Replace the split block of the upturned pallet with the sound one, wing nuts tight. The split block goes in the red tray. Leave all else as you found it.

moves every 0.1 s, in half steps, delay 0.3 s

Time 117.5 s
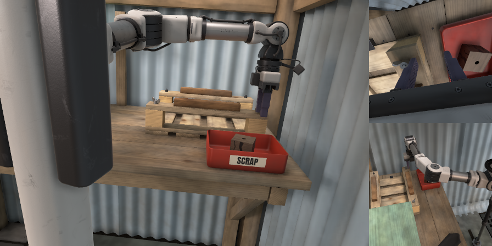C517 R561545432501600499492499400050e470488420

R543502530e553508487
R556502509e564506484
R554500485
R538500473
R502500499
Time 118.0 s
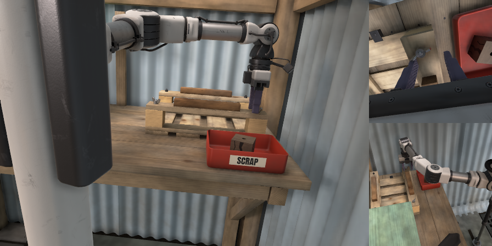C517 R563545442500600498492498400050e477490419

R473500534
R469500540
hold
R498500501
R500500500500500500460
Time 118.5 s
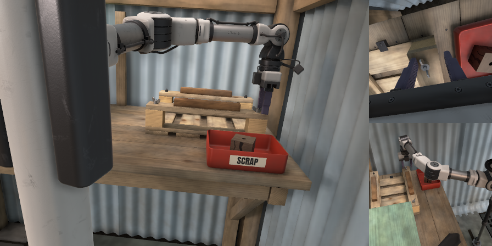C517 R565545443501600499492499400050e478491418

R500500500500500500460
R500500500500500500460
hold
hold
R500500500500500500460
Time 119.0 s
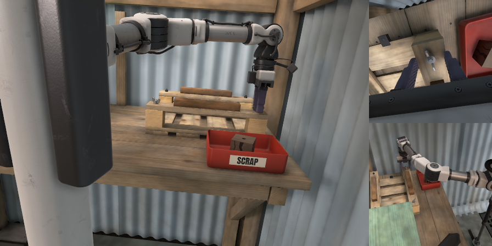C517 R564545444501600499492499400050e478491419

hold
hold
hold
hold
R501500502500534500500e504498499
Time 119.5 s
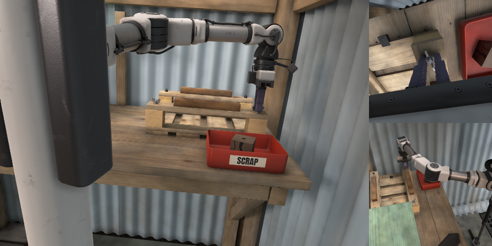C517 R564545444501600499492499400015e478491419

R501500502500566500500
R501500502500584500500
R500500500499584498500e498504501
R498500501499576498500
R498500501500566500500
R498500501500560500500
R498500501500558500500e500502500
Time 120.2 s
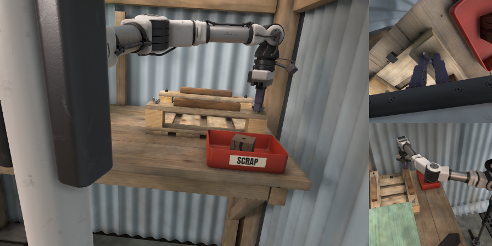C517 R565545444500600499439499421015e478492419

R498500501500558500500
R498500501500558500500
R498500501498560501500
R498500501498558501500e504500499
R498500501501546502500
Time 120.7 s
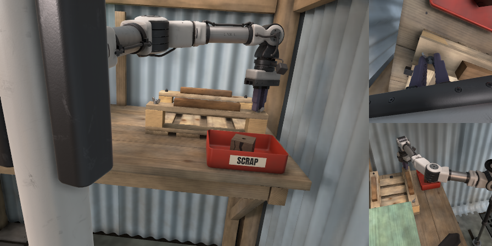C517 R565545444500600499408499460015e478493419

R498500501501532502500
R498500501501524502500
R498500501501524502500
R496500501501524502500
R496500501501524502500
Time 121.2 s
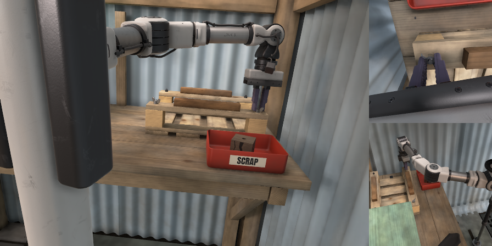C517 R565545444500600499400500497016e478494419

R496500501499524503500
R498500501499524503500
R498500501499524503500
R500500500500496500500
hold
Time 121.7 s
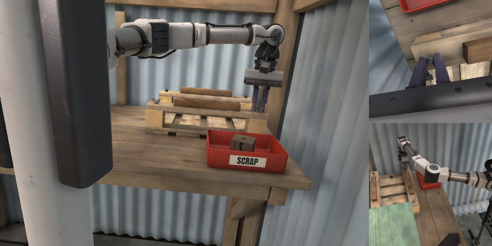C517 R565545444499600500401500512016e479494419

hold
hold
hold
R498500501500500500535
hold
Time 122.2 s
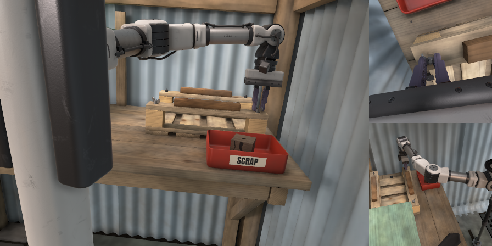C517 R565545444500600499401500511015e478495419

hold
hold
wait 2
R502494499
R500478500
R500456500502500499540
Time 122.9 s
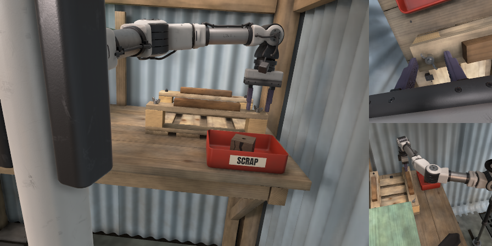C517 R564545444500600499401500511050e478495419

R497430497503500497500e492458494
R493416492508500491500
R483414487516500484500
R476424478522500476500
R473432475525500473500
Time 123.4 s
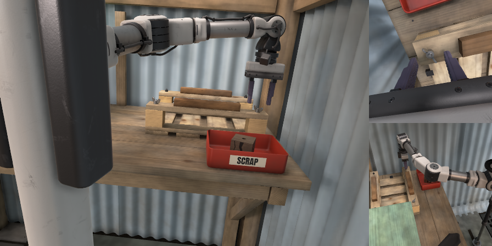C517 R564535444501600501401501511050e476488418

R474442477524500476500e419466503
R480454483519500479500e439470499
R487470487512500486500
R494486494
hold
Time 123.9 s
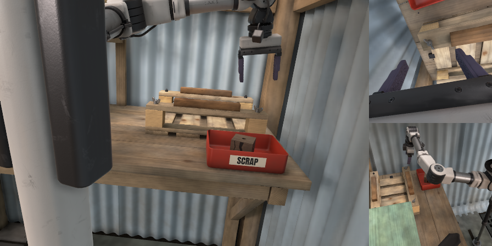C517 R559517438520596520402518513090e457479419

hold
hold
hold
hold
hold
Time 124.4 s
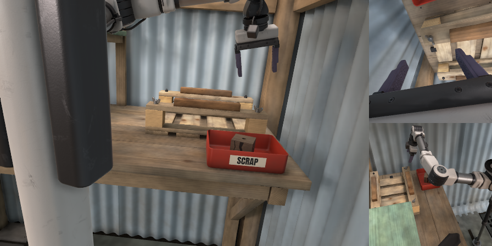C517 R557515437524594524403521514090e455478419

hold
hold
hold
hold
hold
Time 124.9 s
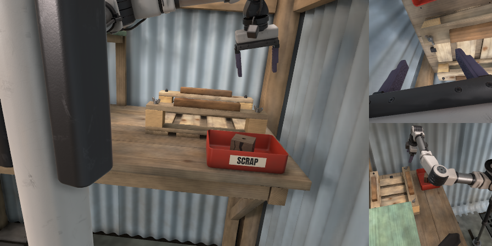C517 R557515437524594524403521514090e455478419

hold
hold
hold
hold
hold
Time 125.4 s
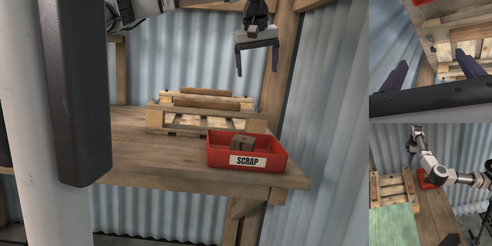C517 R557515437524594524403521514090e455478419

done
